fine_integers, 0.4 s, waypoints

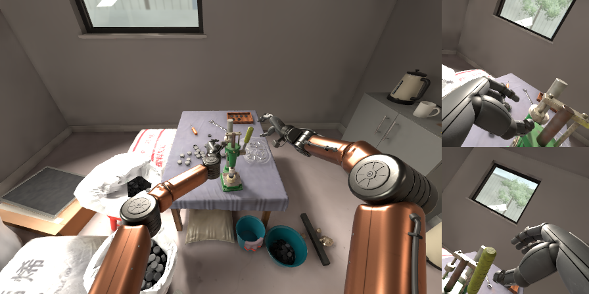R 734 -188 463, 55 53 -64, 72 9 69, 50, tips 12 8 105, 18 71 105, 3 71 105, -10 72 102. L 790 -19 343, 73 -64 -25, -66 -75 0, 23, tips 13 -15 104, 13 -64 105, 5 -37 63, -9 -34 55. Camera 67 -1 882, 79 -2 -62, -2 -100 0
73375,-18778,46297,15998,21987,12459,5043,1222,795,10488,1765,7073,10499,340,7123,10531,-1044,7159,10227,79024,-1920,34314,20510,-7696,15898,2257,1288,-1528,10413,1289,-6416,10503,518,-3674,6263,-859,-3400,5541

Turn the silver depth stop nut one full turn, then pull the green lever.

73391,-18794,46279,16001,21988,12463,5069,1213,765,10488,1761,7091,10472,337,7110,10486,-1047,7139,10226,81259,-3910,33279,20754,-7164,16398,1466,1238,-1660,10481,1243,-6185,10567,521,-3673,6237,-833,-3402,5545
